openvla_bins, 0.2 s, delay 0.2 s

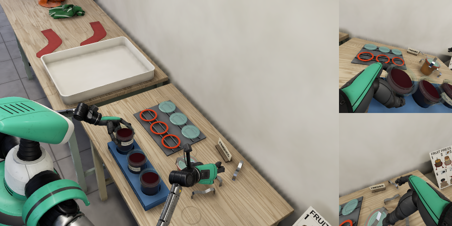R 141 204 1258, -1 -3 100, 100 5 1, 96, tips 15 -12 123, 24 105 124, 7 107 125, -10 40 66, -21 39 60. L -209 111 1455, 52 86 2, -70 44 -57, 76, tips 13 -4 125, 23 -95 126, 6 -95 126, -10 -43 56, -22 -41 51. Base. Camera 1186, 5 -74 -68

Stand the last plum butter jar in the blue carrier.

128 128 128 128 128 128 255 128 128 128 128 128 128 128 128 128 128 128 128 128 128 128 128 128 128 125 132 127 162 128 128 128 128 128 128 128 128 128 128 128 128 128 128 128 128 128 128
